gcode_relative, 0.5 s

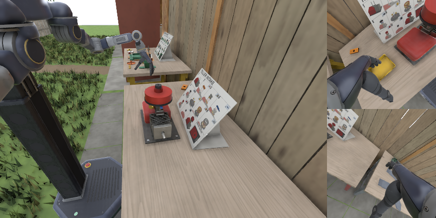R 232 -662 412, 0 0 -100, 100 0 0, 96, tips 15 -37 107, 21 130 107, 4 130 108, -13 131 104, -30 121 88. L 458 363 233, -38 -12 -92, -91 20 35, 96, tips 15 12 123, 21 -106 124, 4 -106 125, -13 -107 122, -28 -104 102. Base. Camera 380 -688 606, 18 81 -56, 98 -21 1

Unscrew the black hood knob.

T1 M100 (little) -0.2 1.1 -1.2
T2 G91 G1 X3.1 Y-29.0 Z47.4 A3.4 B-12.4 C-8.1 S96.0
